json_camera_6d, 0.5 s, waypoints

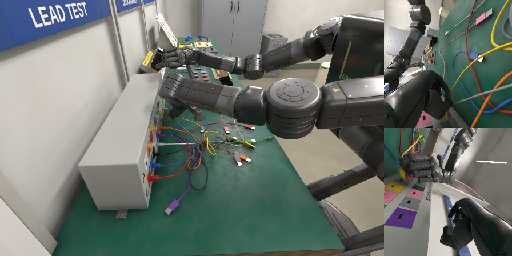R -134 -230 753, -89 31 -33, 41 21 -89, 10, tips 17 29 107, 18 65 108, 6 44 74, -10 41 66, -22 39 59. L -65 -46 771, -43 53 73, -57 47 -67, 0, tips 18 -44 106, 19 -53 109, 7 -45 63, -10 -43 56, -21 -42 52. Base. Camera 431, -2 -83 -56
{"right": {"position": [-0.134, -0.230, 0.753], "rotation": [0.209, 0.925, 0.317, 0.406, 0.214, -0.889], "gripper": 0.010, "thumb": [0.017, 0.029, 0.107], "index": [0.018, 0.065, 0.108], "middle": [0.006, 0.044, 0.074], "ring": [-0.010, 0.041, 0.066], "little": [-0.022, 0.039, 0.059]}, "left": {"position": [-0.065, -0.046, 0.771], "rotation": [0.699, 0.709, -0.099, -0.571, 0.469, -0.674], "gripper": 0.000, "thumb": [0.018, -0.044, 0.106], "index": [0.019, -0.053, 0.109], "middle": [0.007, -0.045, 0.063], "ring": [-0.010, -0.043, 0.056], "little": [-0.021, -0.042, 0.052]}, "base": [0.000, 0.000, 0.000]}

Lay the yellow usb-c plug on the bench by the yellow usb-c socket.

{"right": {"position": [-0.134, -0.231, 0.754], "rotation": [0.208, 0.925, 0.318, 0.405, 0.214, -0.889], "gripper": 0.010, "thumb": [0.017, 0.029, 0.107], "index": [0.017, 0.065, 0.107], "middle": [0.007, 0.043, 0.074], "ring": [-0.010, 0.041, 0.066], "little": [-0.021, 0.039, 0.059]}, "left": {"position": [-0.065, -0.052, 0.767], "rotation": [0.732, 0.676, -0.085, -0.530, 0.486, -0.695], "gripper": 0.000, "thumb": [0.023, -0.067, 0.086], "index": [0.025, -0.027, 0.087], "middle": [0.007, -0.046, 0.061], "ring": [-0.011, -0.044, 0.055], "little": [-0.022, -0.042, 0.050]}, "base": [0.000, 0.000, 0.000]}
